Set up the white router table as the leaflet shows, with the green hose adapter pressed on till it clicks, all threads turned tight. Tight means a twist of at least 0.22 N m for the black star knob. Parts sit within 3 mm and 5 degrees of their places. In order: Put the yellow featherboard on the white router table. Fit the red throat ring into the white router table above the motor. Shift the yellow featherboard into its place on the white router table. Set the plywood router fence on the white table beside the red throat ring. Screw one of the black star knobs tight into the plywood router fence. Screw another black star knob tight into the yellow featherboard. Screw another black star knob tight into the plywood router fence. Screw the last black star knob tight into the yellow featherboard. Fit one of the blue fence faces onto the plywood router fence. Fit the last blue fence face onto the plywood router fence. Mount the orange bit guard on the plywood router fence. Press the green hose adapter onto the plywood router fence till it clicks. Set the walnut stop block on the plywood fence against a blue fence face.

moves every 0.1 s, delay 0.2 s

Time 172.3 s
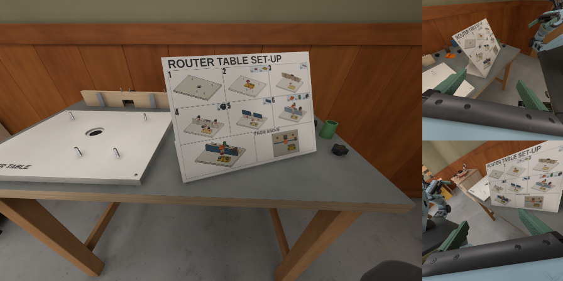C536 R570511279421538547558523578110e634562275 L448510273575539553549521415110e373557230

hold
R500499500 L500499500
R500495499e499495501 L500495499e499494497
R500490499e499490502 L500490499e499488495
R500486499e498486501 L500485499e499484494
R500482500e499483500 L500482500e499480494
R500478500e500479500 L500478500e500477495
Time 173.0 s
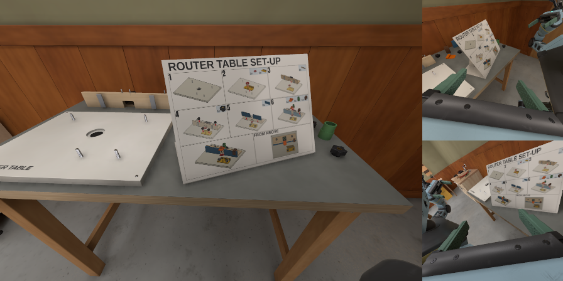C536 R570511280421538547558523578110e633561276 L448510274575540553549521415110e373555230

R500474500501500500500e501475498 L500475500e500474497
R500472500e503473497 L500472500501500500500e501472498
R500478499e501479498 L500478499e500478497
R500481499e500482499 L500481500e501480497
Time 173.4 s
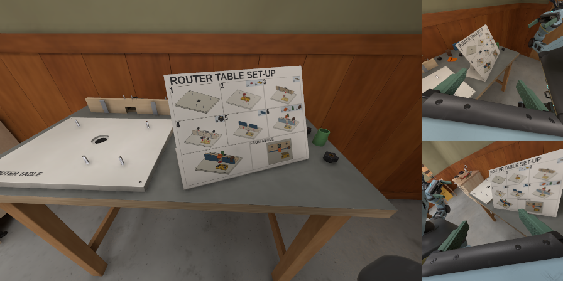C536 R569510282421538548558523578110e633559277 L447508276575539553549521415110e372553230

R500480500e499481500 L500480500e501479497
R500479500e499480500 L500479500e501477497
R500478500e499480500 L501478500e501477497
R500478500e499479500 L501477499e501476496
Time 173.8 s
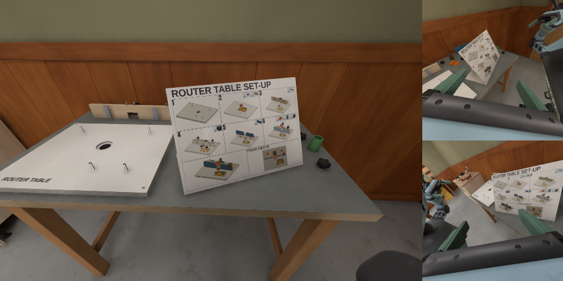C536 R568510284421538548558523578110e632560279 L446508278575539553549521415110e372553231

R500478500e499479500 L500477499e501476496
R500477500e499479499 L500477500e501476496
R500477499e499478499 L500478500e501476495
R500476499501500500500e499477499 L500476499e501475495
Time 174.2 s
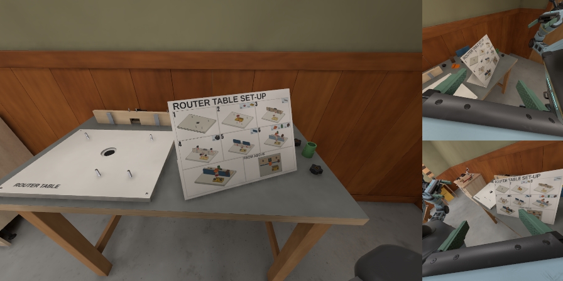C536 R567510287421538548558523578110e631560282 L445508281575539553549521415110e371552232

R500477499e498479500 L500477499501500501500e501476494
R501477499e498479500 L500477499e502476494
R500478499e497479500 L500477499e502476493
R500478499e497480500 L500478500e502476492
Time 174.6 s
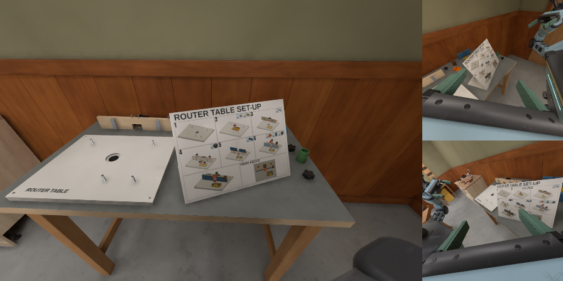C536 R566511290421537548558522578110e629561285 L444509284575539554549523416110e370553234

R500478500e497480499 L500479500e502477491
R500479500e496481499 L500480499e503478490
R500479499e495481499 L500479499e504477489
R500478499e495481498 L500479500e504476488
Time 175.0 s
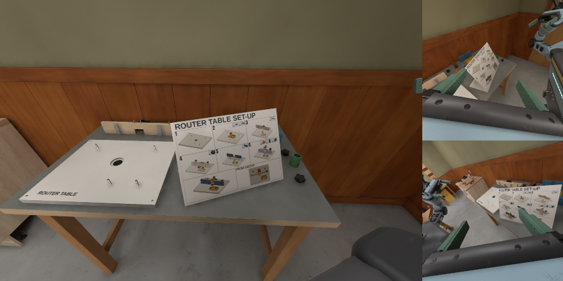C536 R564512296421537548558522578110e626563291 L442510290575539554549523416110e369554236

R499481501e494484497 L500482502e505478487
R499486502e492490496 L499488502499500500500e506482485
R499492503499500500500e493494496 L499493503e505488487
R499497503e497497497 L498499504499500499500e502494493
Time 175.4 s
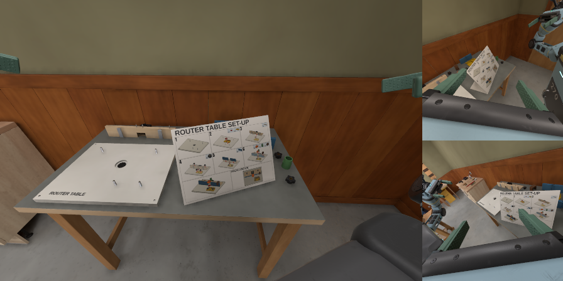C536 R560515306421537548558522578110e619568299 L439513300575539554549523416110e368556240

R499501503499500500500 L498503504e500500499
L500501501499500500500
R501497499 L501496498
hold
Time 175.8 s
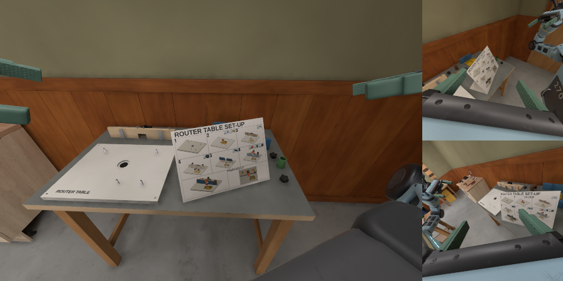C536 R558518311421539547558524578110e617571302 L436517306575539553549520415110e367558242

hold
hold
R499499500
R499499502498501501500
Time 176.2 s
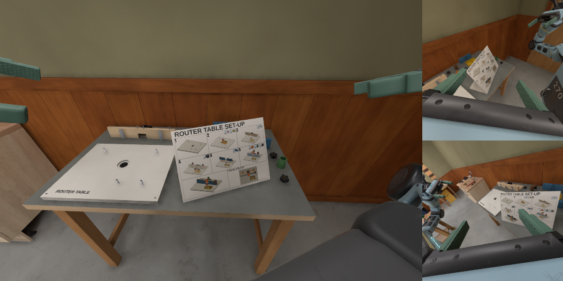C536 R559518311421538547558523578110e617571302 L437517305575540553549520415110e367558242

R498499504497502502500
R497498506496503502500
R495498508495505503500e499498502
R494498511494506504500e497499503
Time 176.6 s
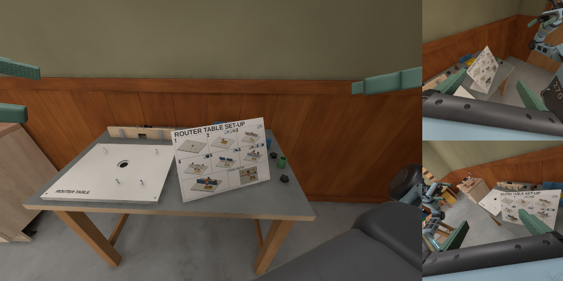C536 R557517313421539548560528575110e618571302 L437516305575540553549520415110e367558242

R493499513493506505500e497500503
R493499515492507506500e498500502
R492499516491508507500e498499503
R490499518490509508500e498499502
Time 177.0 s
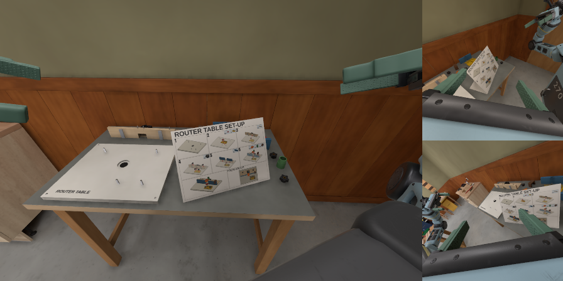C536 R555517319423538551564540566110e616570303 L436517305575540553549520415110e367558242

R489501521489511508500e497499503
R489500522489511509500e496498504
R488502523488512510500e496499504
R487503525488513510500e497499503
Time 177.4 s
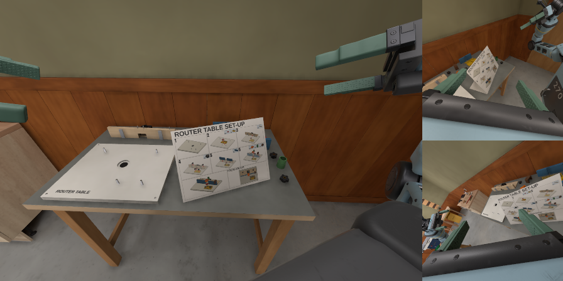C536 R550518328427538557566558547110e615570305 L437516305575540553549520415110e367558242

R487504526488513510500e496498503
R486505527488514511500
R485506528489515512500
R485506529489516513500e496500505
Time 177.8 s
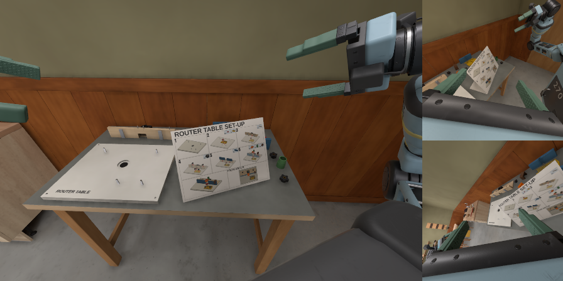C536 R544520340433538564563575521110e613569307 L436517306575540553549520415110e367558242

R485506529490516515500e497499503
R487505529492516516500e497499503
R488503530494516516500e497499503
R490501531495516518500e497498503
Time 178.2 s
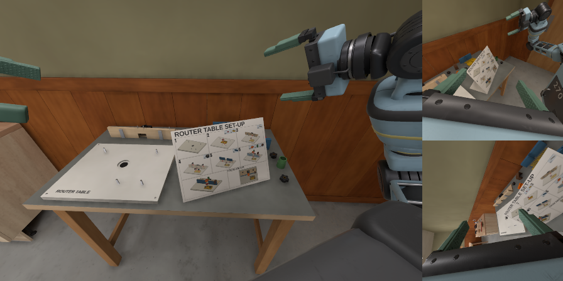C536 R538523353442534574546588496110e611569308 L436516305575540553549520415110e367558242

R492497531498516520500e498497502
R494494532500515520500e499496502
R497488531503514522500e500495501
R500483529506513522500e501495500
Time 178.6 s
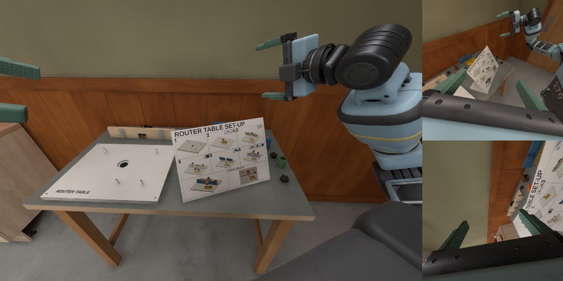C536 R535522367453522585517597484110e610568310 L437516305575540553549520415110e367558242

R502481527509511522500e502494500
R502477524512508522500e503494499
R502477520513505520500e503495499
R501475515515502517500e503493499
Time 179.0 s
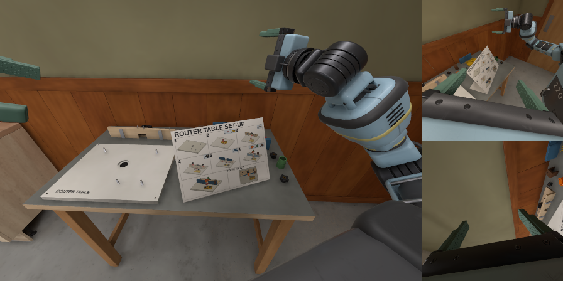C536 R535514380464496593483598497110e611565310 L436517305575540553549520415110e367558242

R498478511515499515500e504494499
R494481506515495512500e504494499
R488484501515491509500e503493499
R481489498514488504500e501493500
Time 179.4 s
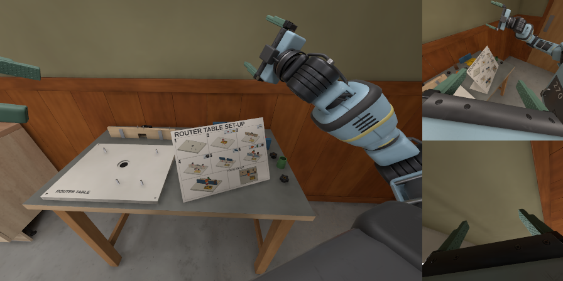C536 R534505384467468589462590518110e612562309 L437516305575540553549520415110e367558242

R472495494514486499500e499492501
R461503490512483494500e497490503
R450512485511480488500e494489506
R442520480510479482500e491487509
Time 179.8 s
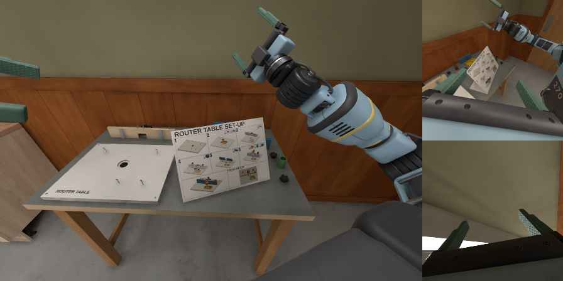C536 R522503383449452572457586527110e612559310 L436516305575539553549520415110e367558242

R441526477509480478500e489484510
R442530474509481475500e487481511
R446534473510483473500e485479511
R453538474510485472500
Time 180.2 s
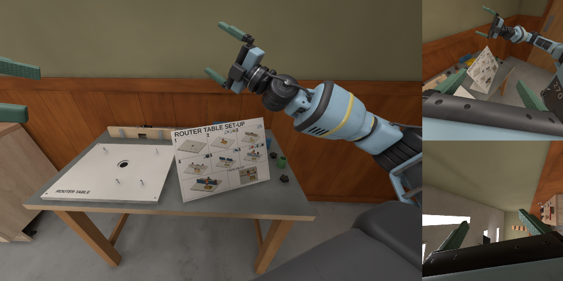C536 R497514374418466546478593529110e607552314 L437516305575540553549520415110e367558242

R461540476510487472500
R469543480510488471500
R479544484510490471500e485476505
R488545490509492471500e487477503
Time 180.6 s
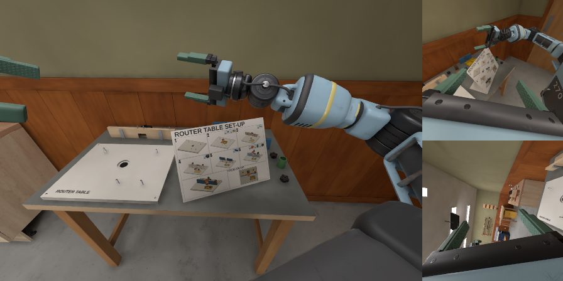C536 R479532364403501524511591540110e600542318 L437516305575540553549520415110e367558242

R497544495509494470500e487475502
R505542501509495471500e488474501
R512537505508497472500 L500500500
R519533509508499473500
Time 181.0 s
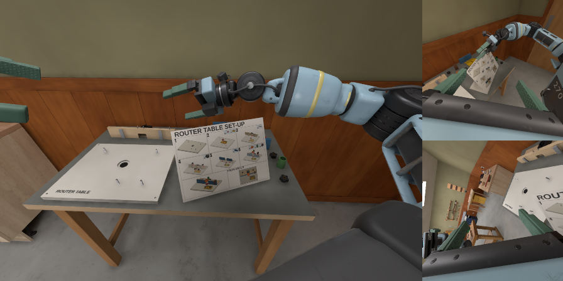C536 R477551361410540517543573554110e595531319 L436516305575540553549520415110e367558242

R524527512508501474500e492475495
R528524515507502475500e491476495
R530518517507502477500e492477494
R532514517506503478500
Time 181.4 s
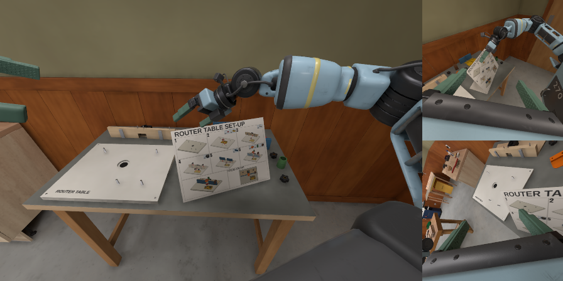C536 R487563366432570523566545560110e591521318 L437516305575539553549520415110e367558242

R532508517506504480500
R532506516506505481500e494483494
R531502515505505484500e495482493
R529498514505505486500
